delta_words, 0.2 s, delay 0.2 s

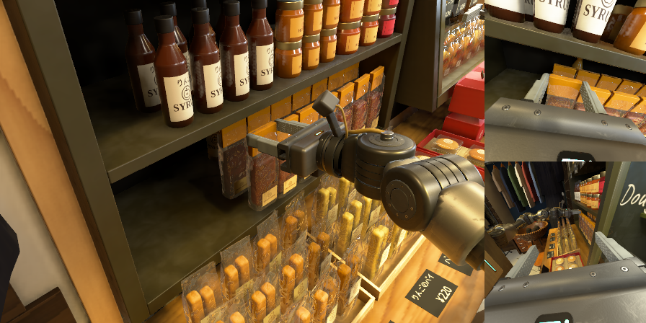R 570 216 871, -75 7 -66, -66 -5 75, 110. L 31 304 545, -70 12 71, 71 0 70, 61. Camera 476, -2 55 83, 100 4 0

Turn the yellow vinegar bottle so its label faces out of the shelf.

R right 0 L right 2 near 2 close 10
